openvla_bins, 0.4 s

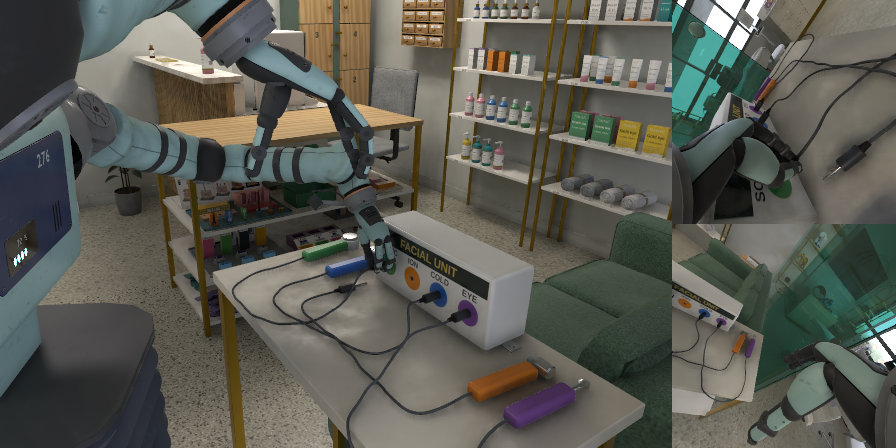R -27 -55 490, 0 93 38, 100 -3 8, 81, tips 13 -10 103, 18 89 104, 3 90 105. L 78 80 996, 11 89 44, -53 -32 79, 4, tips 18 -30 104, 18 -45 105, 4 -49 105. Camera 503, 0 -93 -38

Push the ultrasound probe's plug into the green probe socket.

130 128 129 128 128 128 255 128 128 128 128 128 128 128 128 128 121 130 124 128 128 128 0 128 128 128 128 128 128 128 128 128
